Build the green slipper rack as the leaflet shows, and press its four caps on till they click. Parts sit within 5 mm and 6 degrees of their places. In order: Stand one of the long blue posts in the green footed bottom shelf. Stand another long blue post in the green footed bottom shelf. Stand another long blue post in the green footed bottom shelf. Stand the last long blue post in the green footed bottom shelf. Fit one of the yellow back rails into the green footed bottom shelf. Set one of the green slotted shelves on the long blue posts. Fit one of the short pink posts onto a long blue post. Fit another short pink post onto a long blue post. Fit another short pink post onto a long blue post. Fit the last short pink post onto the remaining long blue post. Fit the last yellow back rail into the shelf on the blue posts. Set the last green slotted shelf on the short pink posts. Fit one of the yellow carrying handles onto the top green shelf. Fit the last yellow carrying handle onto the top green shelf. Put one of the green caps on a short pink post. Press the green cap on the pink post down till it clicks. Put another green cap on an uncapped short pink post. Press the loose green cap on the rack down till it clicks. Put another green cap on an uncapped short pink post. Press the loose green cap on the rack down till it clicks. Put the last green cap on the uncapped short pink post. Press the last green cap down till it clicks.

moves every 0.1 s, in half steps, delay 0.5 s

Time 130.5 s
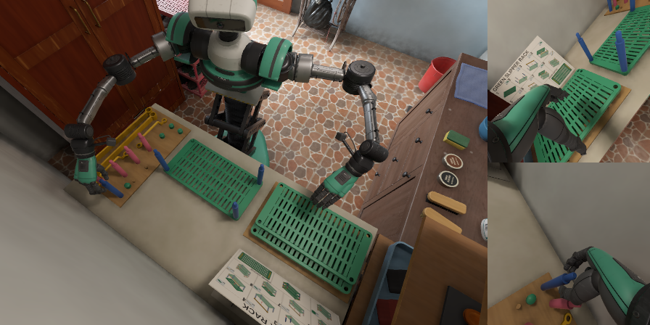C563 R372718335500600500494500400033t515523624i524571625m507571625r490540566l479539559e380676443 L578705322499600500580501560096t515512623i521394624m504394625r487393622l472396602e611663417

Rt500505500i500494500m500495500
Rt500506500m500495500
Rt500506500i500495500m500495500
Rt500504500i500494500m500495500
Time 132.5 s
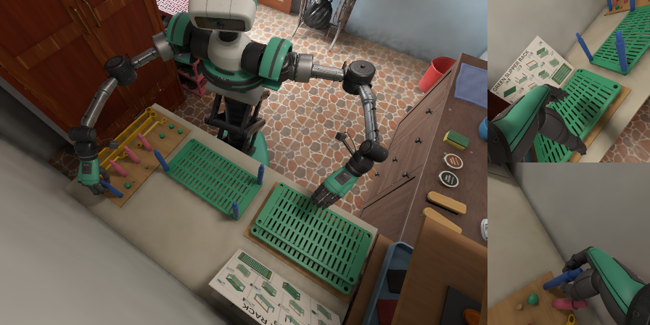C563 R372721335500600500494500400015t515532624i524562625m507562625r491540559l479540553e380678443 L578705322499600500580501560096t515512623i521394624m504394625r487393622l472396602e611663417

R523446541500474500500r500502499
R542464571500462500500
R559482598500454500500t502517494i498490497m499492497
R571494616500452500500t502519493i498489496
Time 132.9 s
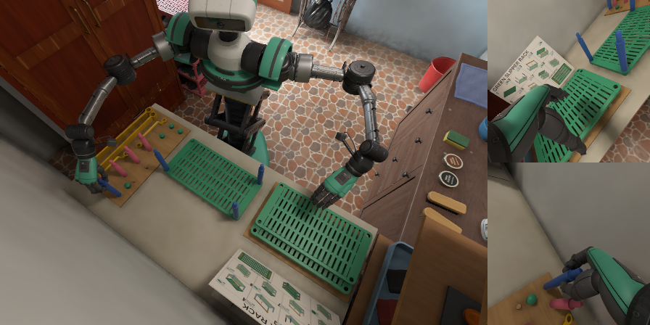C563 R372717335500600500495500400015t515532624i524562625m507562625r490541557l478541551e380677443 L578705322500600500580501560096t515512623i521394624m504394625r487393622l472396602e611663417

R575498622500450500500t503520493i498488496m499491496e465504597
R579498620502450498500e476500587
R585498612502450498500e484500576
R595500603502448498500t502520493e490502558
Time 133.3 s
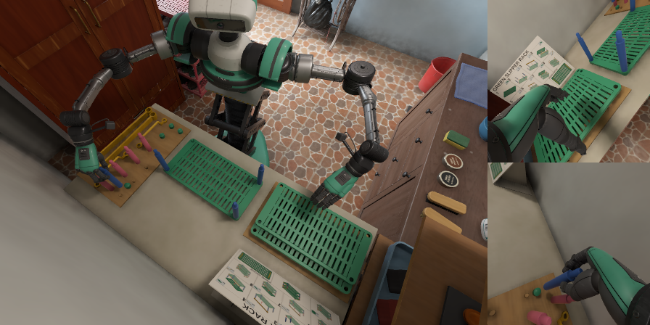C563 R378707344500600500514500401015t515532624i524562625m507562625r490543556l478541551e376674449 L578705322499600500580501560096t515512623i521394624m504394625r487393622l472396602e611663417

R608502593502448498500e493498544
R618498579502448498500
R624498567502450500500
R628498561502450500500
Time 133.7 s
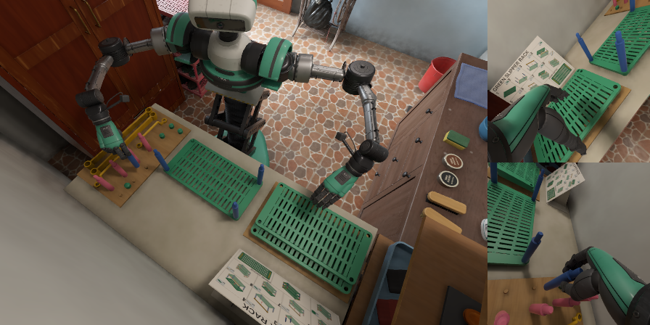C563 R393707368499600499546500411015t515533624i524562625m506562625r490543556l478541551e369675468 L578705323499600500580501560096t515512623i521394624m504394625r487393622l472396602e611663417

R630500560502450498500
R621500553502454498500
R601506545502462498500
R571512532500474498500
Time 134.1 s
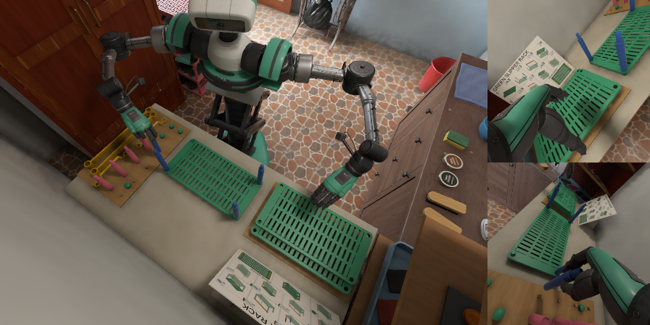C563 R414706385500600499574500433015t515533624i524562625m506562625r490543556l478541551e367675477 L578705323499600500580501560096t515512623i521394624m504394625r487393622l472396602e611663417

R538520517500486498500
R514518506
hold
R500502500500500500500
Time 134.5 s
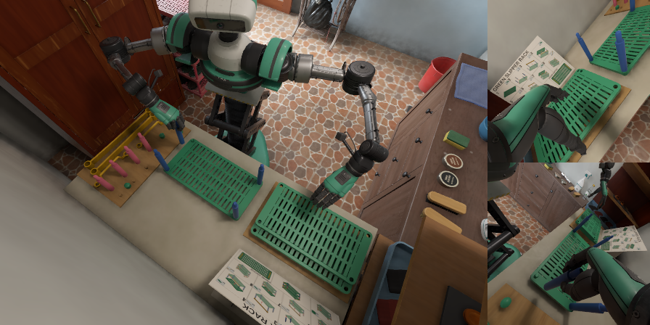C563 R438706397499600500592501460015t515533624i524562625m506562625r490543556l478541551e368677471 L578705322500600500580501560096t515512623i521394624m504394625r487393622l472396602e611663417

hold
R500500500
hold
hold
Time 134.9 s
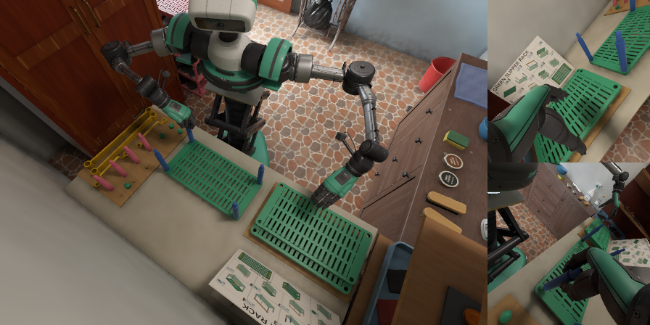C563 R446710400500600500595500468015t515533624i524562625m506562625r490543556l478541551e369679467 L578705322500600500580501560096t515512623i521394624m504394625r487393622l472396602e611663417

R498500502
hold
hold
R500500500
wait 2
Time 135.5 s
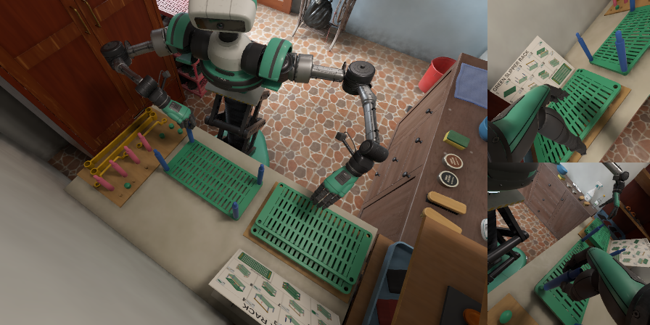C563 R446710400500600500595500469015t515533624i524562625m506562625r490543556l478541551e369679467 L578705322499600500580501560096t515512623i521394624m504394625r487393622l472396602e611663417

R498504506504500498500
R496510512506500496500e498496512
R494518512
R498522508502500498500
R500526504
R500522500
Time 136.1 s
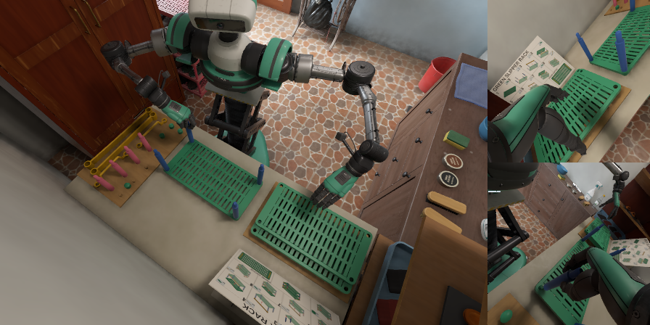C563 R445710400500600500595500469015t515533624i524562625m506562625r490543556l478541551e369679468 L578705322499600500580501560096t515512623i521394624m504394625r487393622l472396602e611663417

R500514500
hold
hold
Rt501510497i499494498m500496499
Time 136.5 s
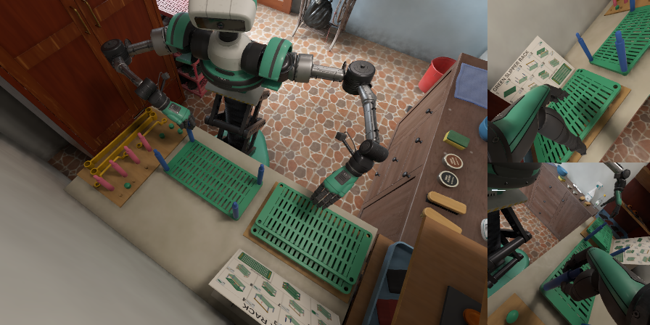C563 R445714402502600503595499468015t515533624i524562625m506562625r490543556l478541551e369679470 L578705323499600500580501560096t515512623i521394624m504394625r487393622l472396602e611663417

Rt501500500i500499500m500499500
Rt500499500i500501500m500501500
Rt500499500i500502500m500502500
Rt500499500i500503500m500503500
